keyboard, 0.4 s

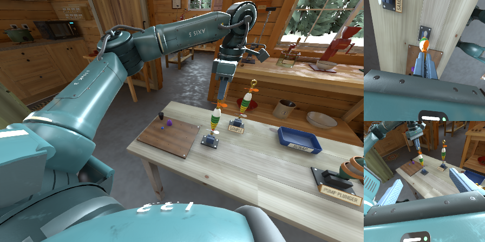R 393 110 0, -44 28 85, 88 -3 47, 110. L 141 217 388, 0 100 0, -41 0 -91, 4. Base. Head 28 41. Camera 473, 0 66 75, 100 0 0

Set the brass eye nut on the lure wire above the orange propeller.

L> q5 z27
